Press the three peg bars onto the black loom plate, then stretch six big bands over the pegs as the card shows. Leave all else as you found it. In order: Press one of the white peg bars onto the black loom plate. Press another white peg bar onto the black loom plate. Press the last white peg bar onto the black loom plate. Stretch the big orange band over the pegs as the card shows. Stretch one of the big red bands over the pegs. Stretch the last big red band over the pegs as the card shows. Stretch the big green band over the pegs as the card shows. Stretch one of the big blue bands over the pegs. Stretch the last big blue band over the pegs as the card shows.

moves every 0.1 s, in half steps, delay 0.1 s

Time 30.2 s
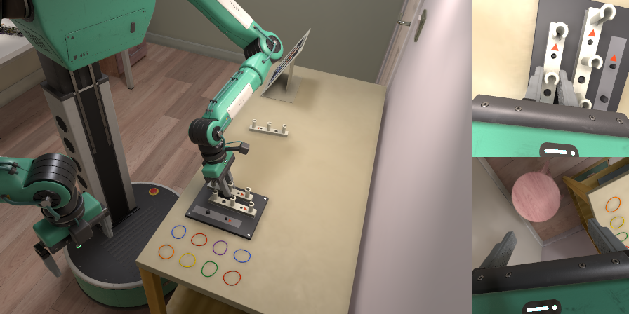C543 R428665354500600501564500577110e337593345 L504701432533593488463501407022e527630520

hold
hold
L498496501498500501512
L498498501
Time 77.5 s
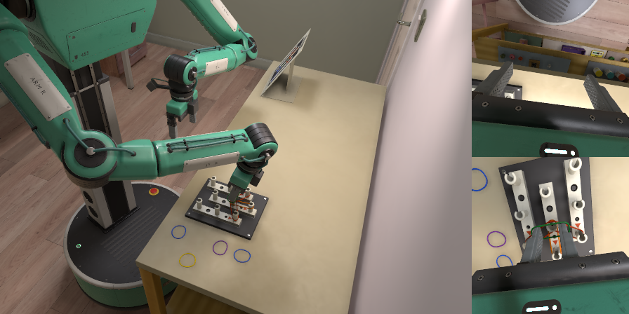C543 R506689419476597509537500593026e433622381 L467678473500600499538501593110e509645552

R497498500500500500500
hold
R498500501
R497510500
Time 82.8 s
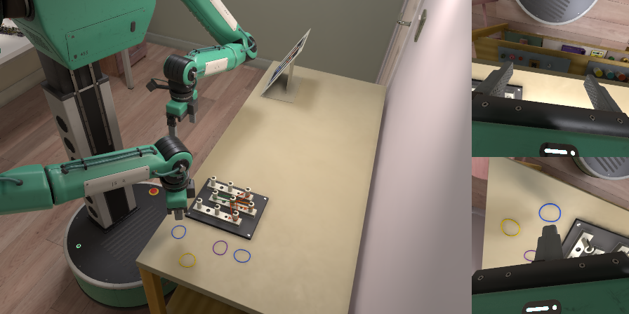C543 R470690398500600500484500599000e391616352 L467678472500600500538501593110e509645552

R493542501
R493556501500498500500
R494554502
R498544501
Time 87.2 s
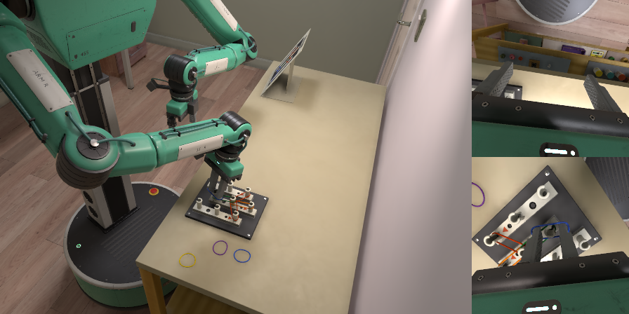C543 R492695424479597484438500578026e433617377 L467678473500600500538501593110e509645552

R477492483
R475484481
R475482481
R472484481
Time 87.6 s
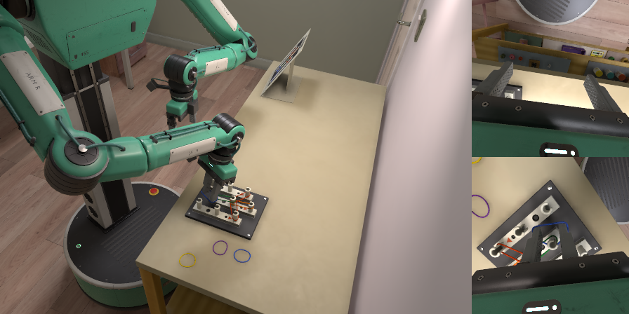C543 R487693420480597484438500578025e428616372 L467678473500600499538501593110e509645552

R468492475
R464502473500500497500
R471516479507500489500
R485526491517500479500
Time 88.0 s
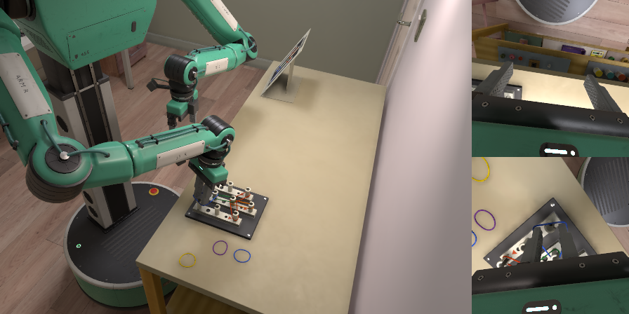C543 R482693416484598487438500578025e421617366 L467678473500600499538501593110e509645552

R495528496522500476500e445514472
R500526500519500475500e452512477
R506516505511500484500
R511506511
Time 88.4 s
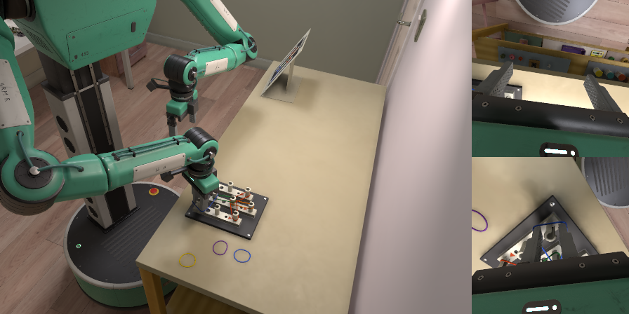C543 R483698416500600499438501579025e412619362 L467678473500600500538501593110e509645552

R517502515
R515502513501500502490
R510500510501500502490
R504498505500500500492
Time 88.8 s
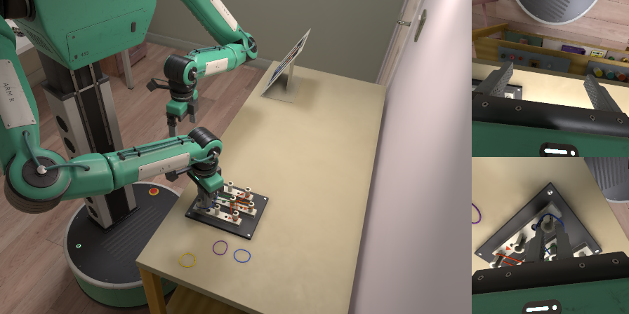C543 R486699419500600500438500579015e414620364 L467678473500600500538501593110e509645552

R501496504
R500494503499500498497
hold
R500498500500500500508
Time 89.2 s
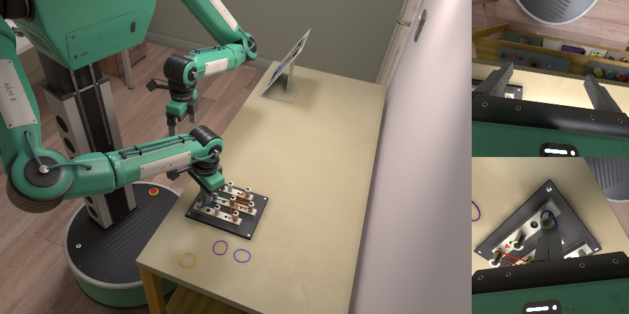C543 R487698419501600500438500579000e415620364 L467678472500600500538501593110e509645552

hold
R498498501
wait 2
R498484501
R498468501
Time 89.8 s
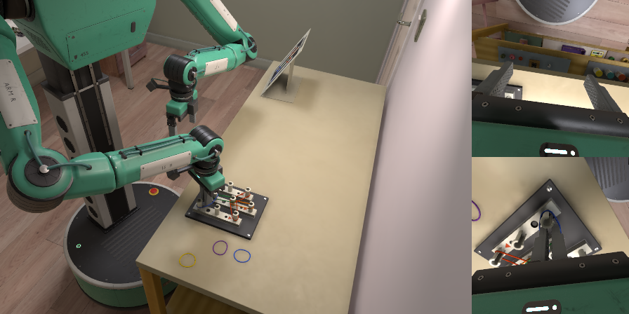C543 R487698419500600500438500579006e415620364 L467678473500600500538501593110e509645552

R500456497500502500500
R505452491500508500500
R523462464500528500500
R541480438500548500494
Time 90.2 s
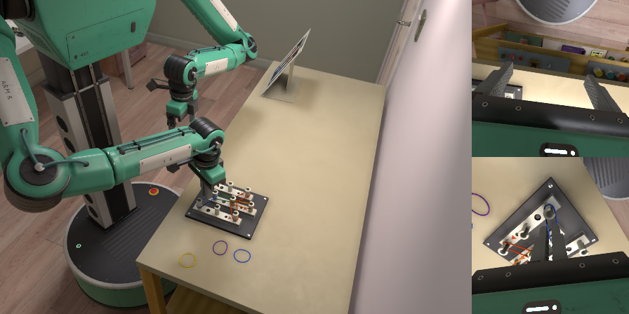C543 R488690418500600500440500580006e415617362 L467678473500600500538501593110e509645552

R550494424500558500500e504494499
R551502420500562500500e510496503
R555504417500564500500e512500509
R553504421500562500500e515502513
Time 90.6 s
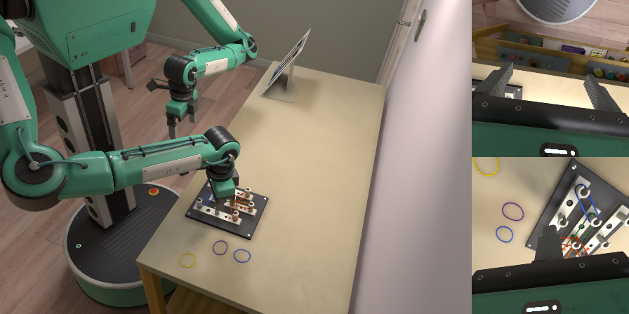C543 R499688401500600500482500598000e417616362 L467678472500600500538500593110e509645552

R548504428499556498500e521500514
R542504437499550498500e521498514
R532502447499540498500
R527500459499532498500
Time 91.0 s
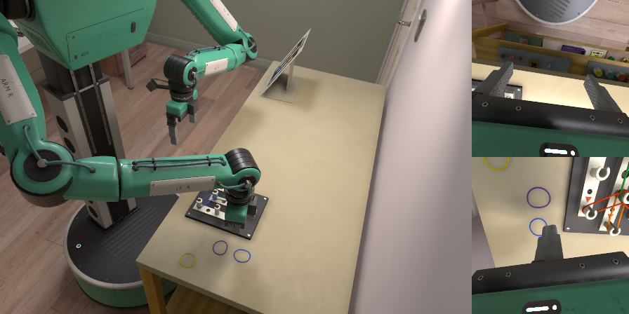C543 R509689387500600500519500598000e420616364 L467678473500600500538501593110e509645552

R516500472499522498500
R509500485500512500500
R504498495
R502498499499502498500
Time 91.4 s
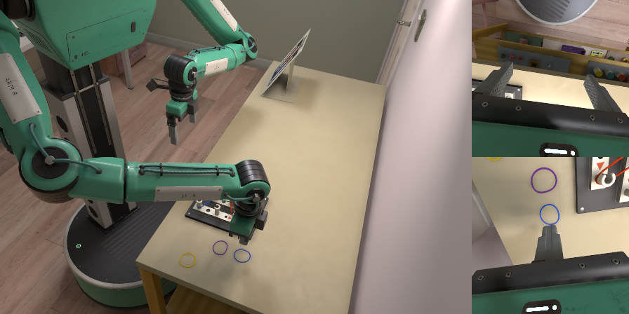C543 R513690380500600500536500593000e423615366 L467678473500600500538501593110e509645552

R497498500
hold
R497500500
R498508501
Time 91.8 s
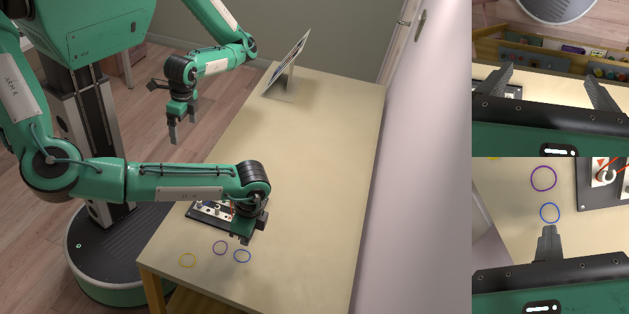C543 R513690380500600500537500593000e423615366 L467678473500600500538501593110e509645552

R497522502
R492542503500498500500
R491554502
R493552501
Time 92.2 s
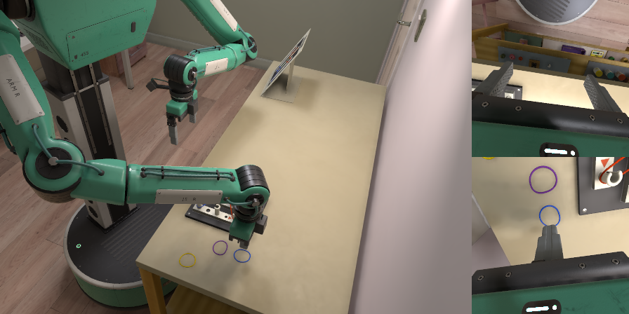C543 R513695380500600500536500593000e423618368 L467678473500600500538501593110e509645552

R496544501
R498530501
R498518501
R498508501
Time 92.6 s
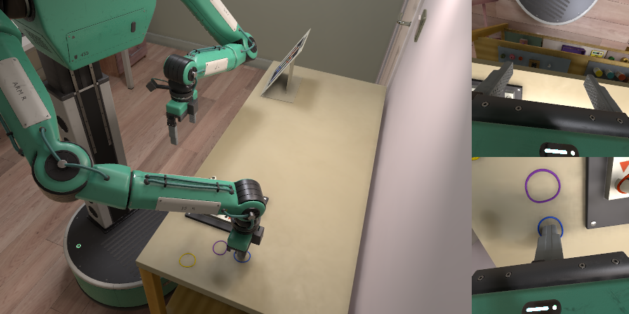C543 R512705380500600500536500593000e423622372 L467678473500600500538501593110e509645552

R498502501500500500526
hold
R498502504502500499500
hold
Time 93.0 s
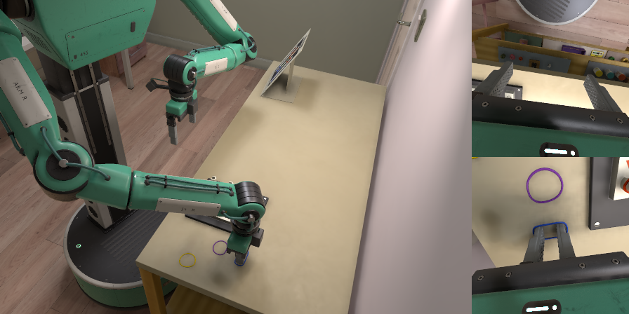C543 R512706379500600500536500593025e423622372 L467678472500600500538500593110e509645552

hold
hold
R501488507
R501470507e503486490
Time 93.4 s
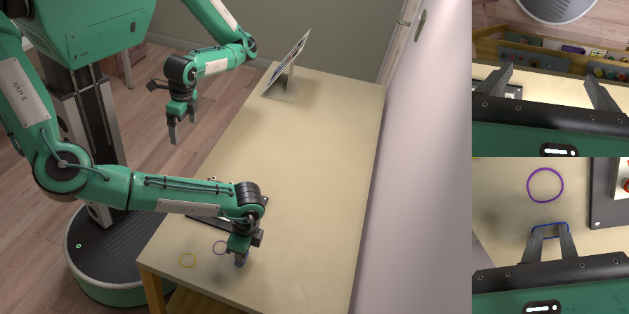C543 R512705380500600500536500593026e423622372 L467678472500600500538501593110e509645552

R498444501e498474478
R494426505500504500500e495472474
R486426524502516503500e493480478
R474440545505532506500
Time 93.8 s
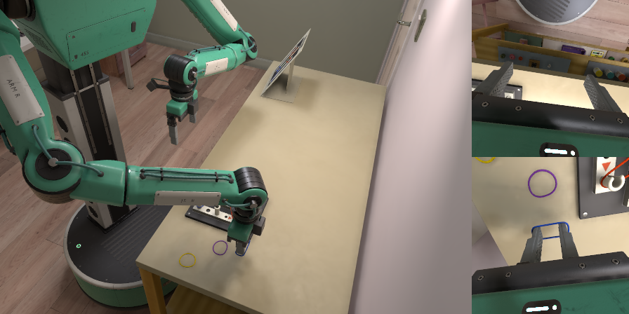C543 R512693381500600500539500592026e422618367 L467678473500600500538501593110e509645552

R468466563507546509500
R462488575509554511500
R460500582510556513500
R459502580511556511500
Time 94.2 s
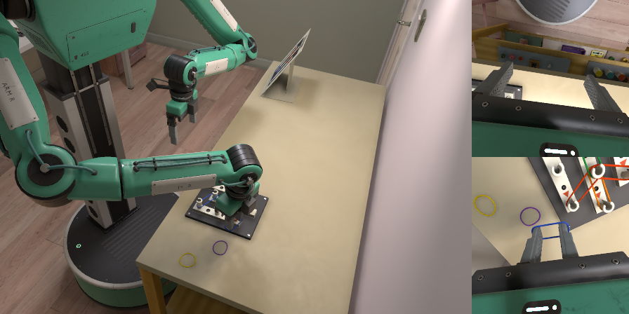C543 R504687397493599508572499570026e419621367 L467678473500600500538501593110e509645552

R460502579512556509500e478534514
R463502577512554506500e474532512
R468502570511550504500
R473502559511542504500
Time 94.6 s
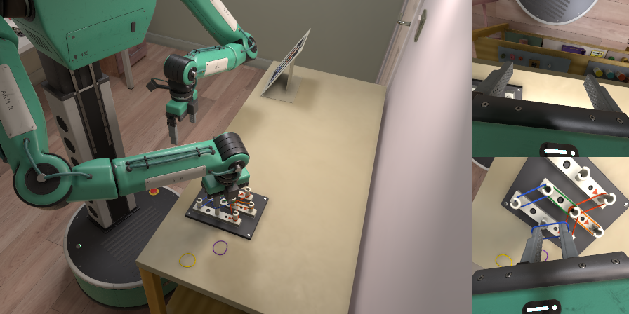C543 R497688412493598518592499540026e414627369 L467678472500600500538501593110e509645552

R478500547510534503500
R484500538507526502500
R488500527504518502500
R492500516503510500500
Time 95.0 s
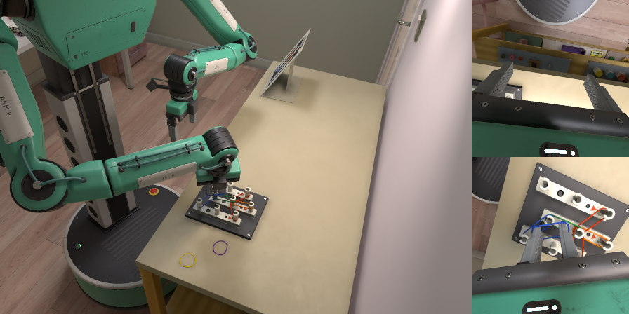C543 R493688422496597525598500517026e410633372 L467678473500600500538501593110e509645552

R495498506
R497498502500502500500
hold
hold
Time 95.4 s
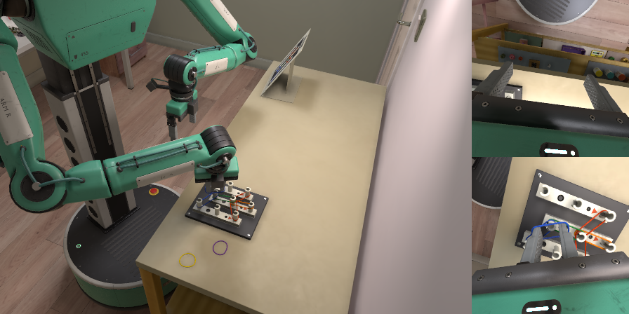C543 R493688423497597525599500514026e409634373 L467678473500600500538501593110e509645552

R498512501
R498524504501500502500
R498530507
R497526510
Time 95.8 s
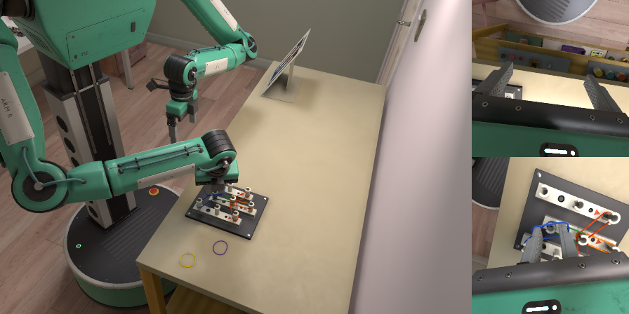C543 R493692424496596526599501514026e409635374 L467678473500600500538501593110e509645552

R495516514
R493504521
R494492528
R493484531
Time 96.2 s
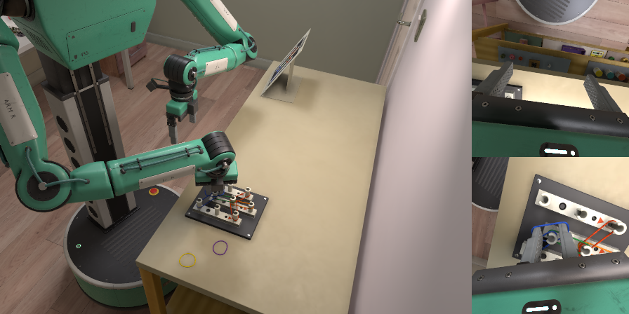C543 R492694428496597526599500514026e409637377 L467678473500600500538501593110e509645552

R493482531
R495486532
R492492539e512502509
R492500545499498498500
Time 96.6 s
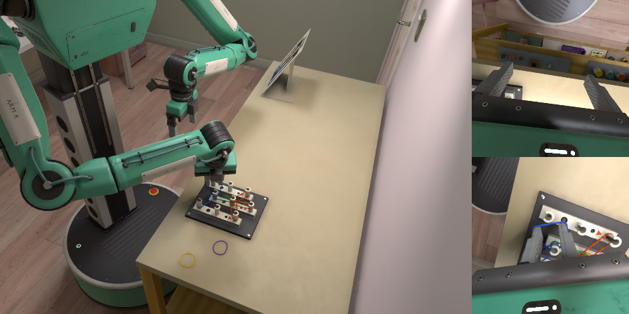C543 R491692434496597525599501514025e410638378 L467678472500600500538500593110e509645552

R495512532488498497500
R495524516475500497500
R498526507468500495500
R500524500468500495500
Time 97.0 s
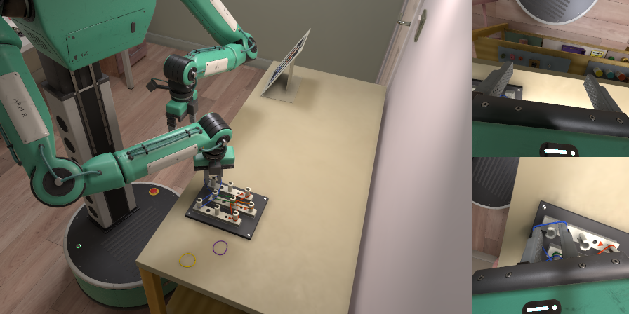C543 R491696437498599512599501514025e413639380 L467678472500600500538500593110e509645552

R501514492480500498500
R501506482
R500502477
R500500477502500499490
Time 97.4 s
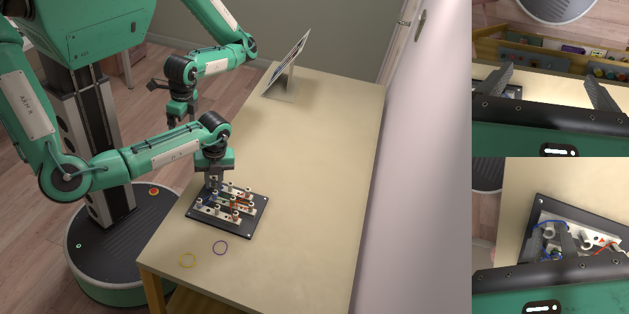C543 R491699434499600500599501514025e415638382 L467678473500600500538501593110e509645552

R501500484502500499490
R499500493500500500490
R499496496500500500492
R499494496
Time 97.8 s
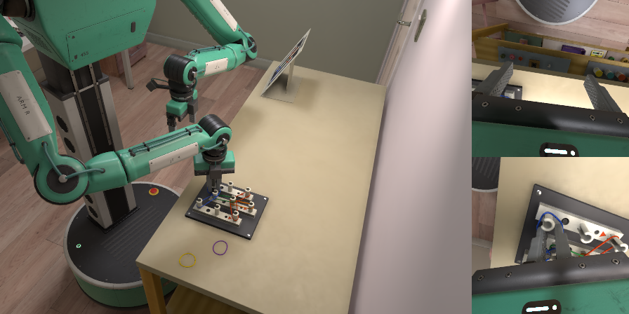C543 R492698432500600500599500514004e414637380 L467678473500600500538501593110e509645552

R499494498500500500504
hold
R497498500
hold
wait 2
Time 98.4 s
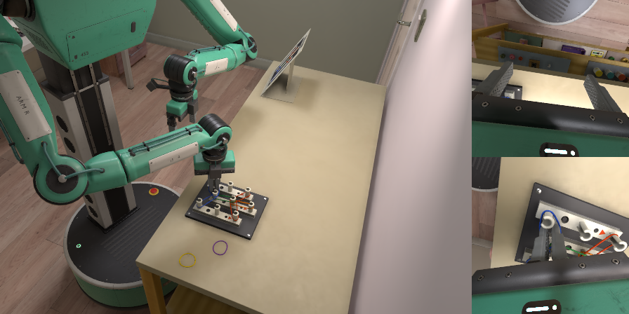C543 R492698432500600500599500514006e414637380 L467678473500600500538501593110e509645552

R497486500
R497470500
R500456500e510482487
R501446502
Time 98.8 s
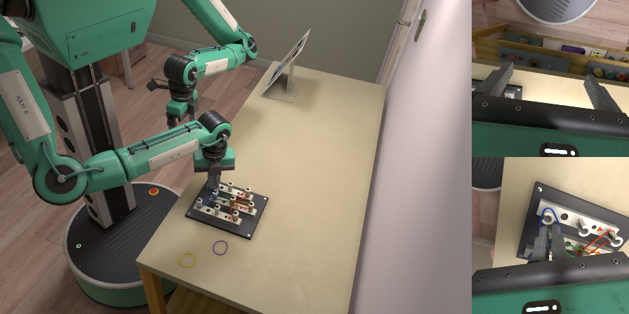C543 R492693432500600500599500514006e415636379 L467678473500600500538501593110e509645552

R508432504
R517422509500500500540
R524422512500500500540
R525426513500500500540
